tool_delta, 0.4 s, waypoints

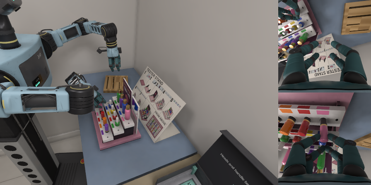R -183 636 694, 56 82 13, -37 10 92, 14, tips 18 -16 130, 19 14 130, -19 6 130, -19 -4 130. L -110 460 836, 15 99 0, 1 0 100, 30, tips 19 23 131, 19 -23 131, -19 -23 131, -19 22 131. Base. Camera 767, 4 61 79, 100 -7 0

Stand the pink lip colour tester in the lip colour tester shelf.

R504496506493500505486t500515494i500476488m500478487r500523485 L500500500500500500499t500500500i500500500m500501500r500500500 B500500500
